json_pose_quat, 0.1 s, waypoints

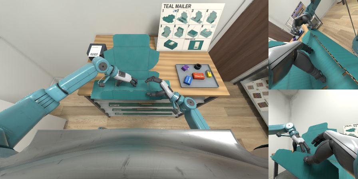R 389 -80 72, 19 90 -40, 78 11 62, 55, tips 19 12 125, 21 83 125, 4 82 125. L 441 50 14, 8 -4 -100, 1 100 -3, 96, tips 15 12 123, 21 -103 125, 4 -103 125. Base. Head 0 62. Camera 122 1 549, 47 0 -88, 0 -100 0
{"right": {"position": [0.389, -0.080, 0.072], "rotation": [0.169, -0.413, -0.726, -0.523], "gripper": 0.055, "thumb": [0.019, 0.012, 0.125], "index": [0.021, 0.083, 0.125], "middle": [0.004, 0.082, 0.125]}, "left": {"position": [0.441, 0.050, 0.014], "rotation": [0.043, 0.005, 0.999, -0.018], "gripper": 0.096, "thumb": [0.015, 0.012, 0.123], "index": [0.021, -0.103, 0.125], "middle": [0.004, -0.103, 0.125]}, "base": [0.000, 0.000, 0.000], "head": [-0.001, 1.082]}

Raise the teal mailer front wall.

{"right": {"position": [0.358, -0.118, 0.065], "rotation": [0.256, -0.443, -0.703, -0.494], "gripper": 0.049, "thumb": [0.013, 0.019, 0.124]}, "left": {"position": [0.439, 0.052, -0.002], "rotation": [0.036, 0.006, 0.999, -0.007], "thumb": [0.015, 0.006, 0.125], "index": [0.022, -0.103, 0.125], "middle": [0.003, -0.108, 0.126]}, "base": [0.000, -0.001, -0.001], "head": [-0.006, 1.081]}
